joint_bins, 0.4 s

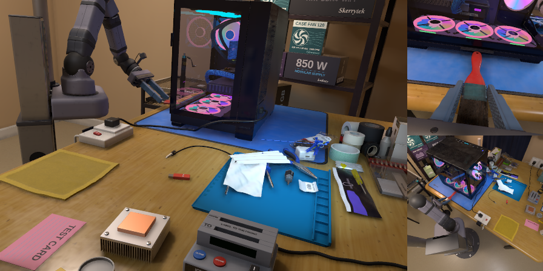R joints -49 20 136 -70 62 -28, 406 53 42, 57 -61 -55, -73 -68 0, 50. Torso joints 624. Camera 10 -1258 366, 40 85 -34, 91 -40 8

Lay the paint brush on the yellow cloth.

91 111 120 180 158 115 80 128
